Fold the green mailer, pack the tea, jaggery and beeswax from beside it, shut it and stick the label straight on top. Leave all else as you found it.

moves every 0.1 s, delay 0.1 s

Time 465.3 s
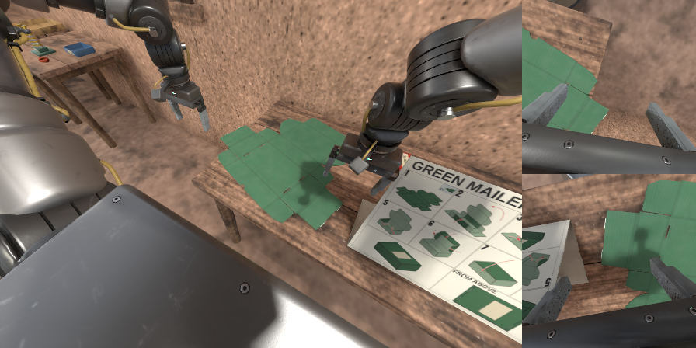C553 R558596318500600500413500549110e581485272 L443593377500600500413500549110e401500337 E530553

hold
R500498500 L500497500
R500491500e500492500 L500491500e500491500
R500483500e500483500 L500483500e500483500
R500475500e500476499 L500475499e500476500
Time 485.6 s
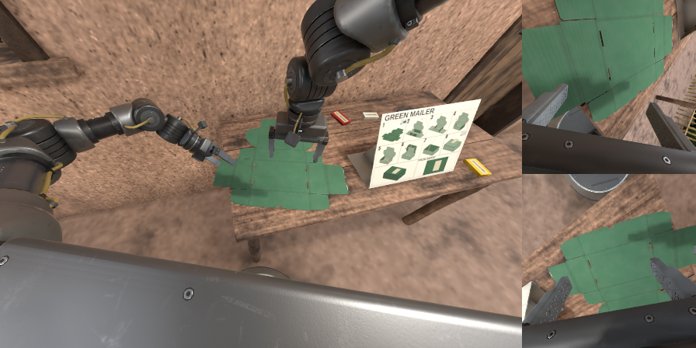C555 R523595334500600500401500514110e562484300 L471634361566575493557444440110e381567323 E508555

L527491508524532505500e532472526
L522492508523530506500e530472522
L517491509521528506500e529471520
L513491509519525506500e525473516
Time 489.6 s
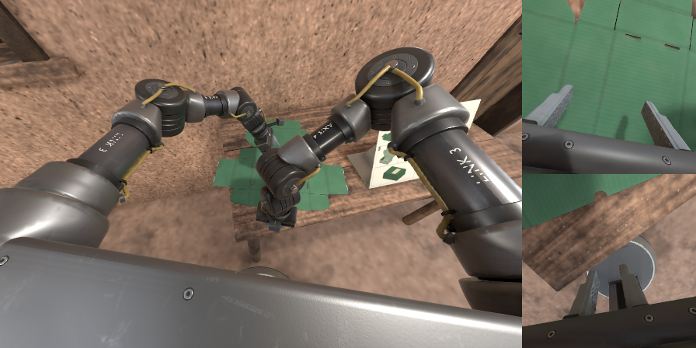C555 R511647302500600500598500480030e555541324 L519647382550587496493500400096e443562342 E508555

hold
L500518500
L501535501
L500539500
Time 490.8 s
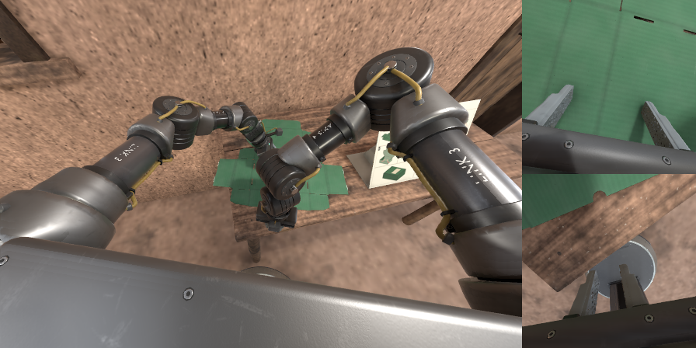C555 R512647302500600500598500480030e555541325 L519660382550586496493500400095e448570341 E508555

L498505472500503501500
L497505468500503501500
L497505467500504500500
L498505470500504500500
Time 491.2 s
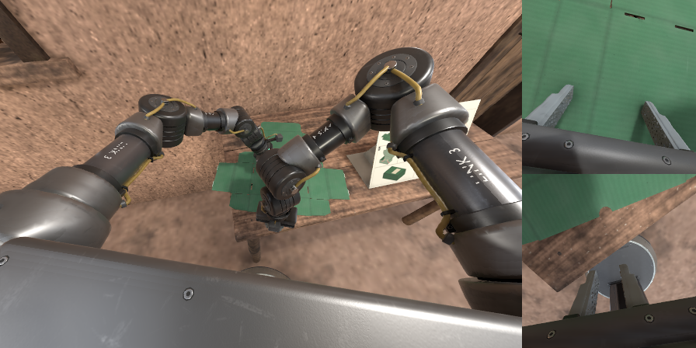C555 R512647302500600500598500480030e556541325 L518660371550586494489500401095e439570341 E508555

R500501501 L498505475
R501508501 L499505485500502501500
R501515502 L500505494
R501520503e504523501 L501508500e503502499
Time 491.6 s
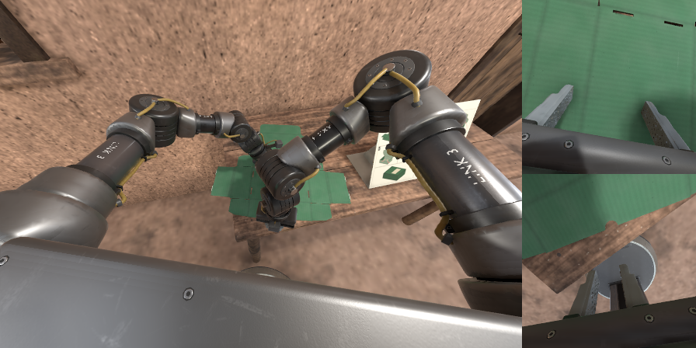C555 R512649302500600500598500480030e556542325 L517660366550586493486500401096e436569341 E508555

R501519504e508528501 L500511501e503506498
R501512503e507521501 L500512501e504507498
R501505502
hold
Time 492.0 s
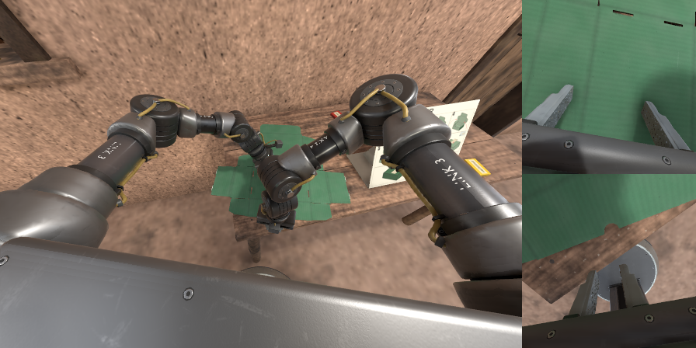C555 R512655304500600501598500480030e558552326 L517660367550586493486500401096e436570342 E508555

hold
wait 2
R501501503
R501501504
R501501504499500500500
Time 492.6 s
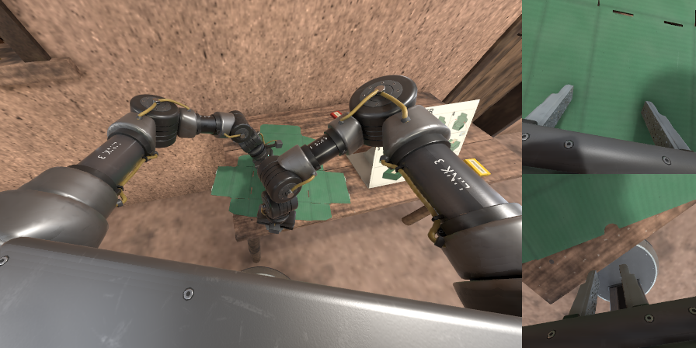C555 R512655304500600501598500480030e558552326 L517660367550586493486500401096e436570342 E508555

hold
hold
hold
L501503502
L501496506500500501500
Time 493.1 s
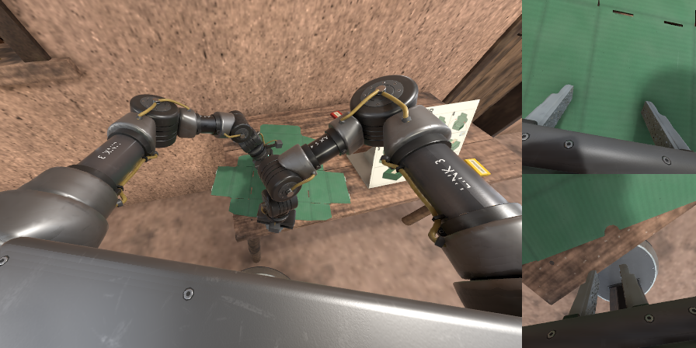C555 R512655304500600500598500480030e558552326 L517660367550586493486500401096e436570342 E508555

L504494523500496500500
R500500501 L507496537501493500500
L505502530501494500500
L502508511
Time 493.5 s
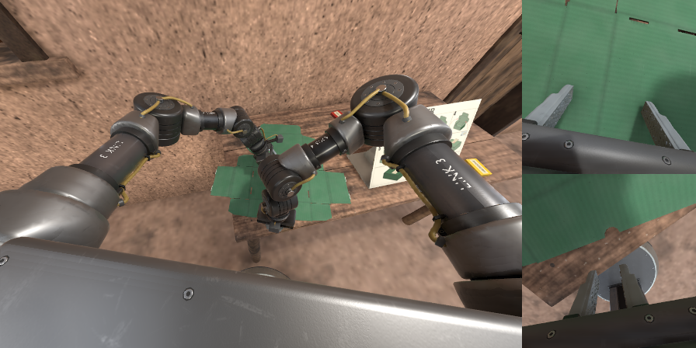C555 R512655304500600500598500480030e558551325 L519658376550586496492500400096e442569341 E508555

L499508497500499500500
R499500500 L497504490
L496505480
L494505472
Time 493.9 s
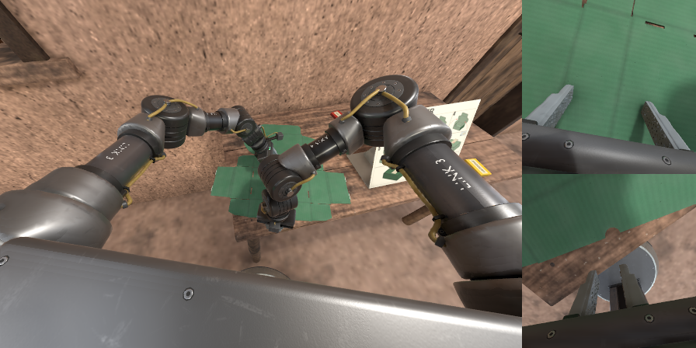C555 R512655304500600500598500480030e558552325 L519660375551586497494500400095e440570341 E508555

L493505466
R501500499500499500500 L492505466
R504500496500497500500 L495505477
R508500493500496500500 L498505491
